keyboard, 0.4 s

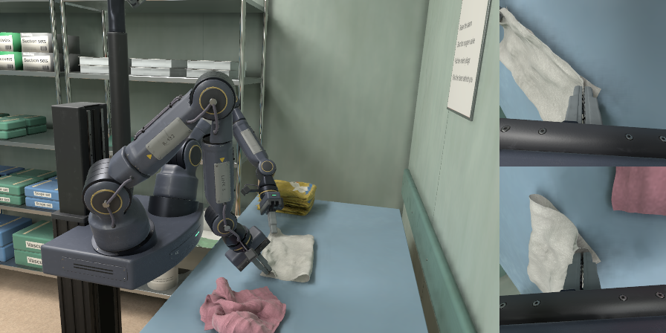R 61 546 1051, 54 76 35, -69 64 -33, 2. L 98 546 1322, 13 78 -61, -20 63 75, 2. Base. Camera 1409, 1 24 97, 100 -3 0

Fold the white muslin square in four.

R> z20 L> z20
